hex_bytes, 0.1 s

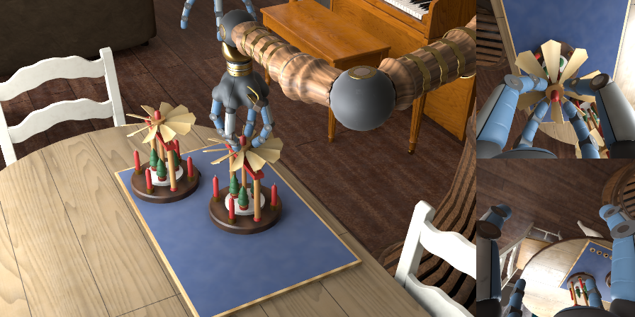R -83 745 1873, 0 100 0, 7 0 -100, 195, tips 0 -110 179, 109 0 179, 0 109 179, -109 0 179. L -14 812 1291, 1 100 0, -40 0 -92, 49, tips 0 34 179, 34 0 179, 0 -35 179, -34 0 179. Camera 1055, -2 56 83, 100 3 0

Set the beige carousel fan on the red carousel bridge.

8008008008008008000008008008008008008008008008008008008008058047F1800800800BE2800800800800800800800800800800800800
